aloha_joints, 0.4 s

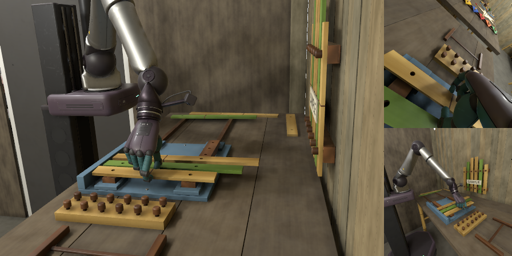R joints 49 48 6 93 121 -29 -88, 415 -433 33, -1 11 -99, 2 -99 -11, 19, tips 17 23 107, 17 69 108, 6 45 63, -10 43 56, -22 42 51. Torso joints 650. Base. Camera 730 -1173 362, -26 93 -26, 96 26 -5
[0.863, 0.832, 0.097, 1.618, 2.118, -0.501, -1.535, 0.20, 0.017, 0.023, 0.107, 0.017, 0.069, 0.108, 0.006, 0.045, 0.063, -0.010, 0.043, 0.056, -0.022, 0.042, 0.051, 0.650, 0.000, 0.000, 0.000]

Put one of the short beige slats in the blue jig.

[0.863, 0.831, 0.097, 1.618, 2.118, -0.502, -1.535, 0.24, 0.016, 0.020, 0.107, 0.017, 0.071, 0.108, 0.006, 0.045, 0.063, -0.010, 0.041, 0.056, -0.021, 0.041, 0.051, 0.650, 0.000, 0.000, 0.000]
